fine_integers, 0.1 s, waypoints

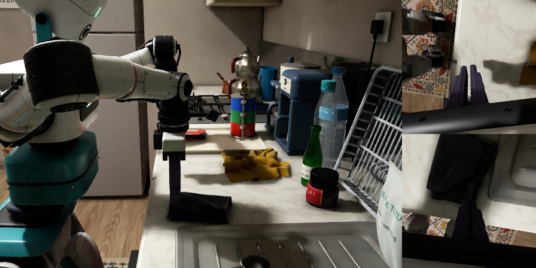R 371 -191 60, 0 7 -100, 0 -100 -7, 2. L 344 79 122, 1 -5 -100, 95 30 -1, 6. Base. Camera 389 -973 446, 5 96 -29, 100 -5 0
37108,-19139,6024,-30731,-20,73,185,34426,7886,12225,18416,25017,-511,645,0,0,0

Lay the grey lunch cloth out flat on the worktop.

37449,-17350,8505,-30548,-25,-55,175,34402,8959,12206,18700,24416,-739,822,-29,-1,6
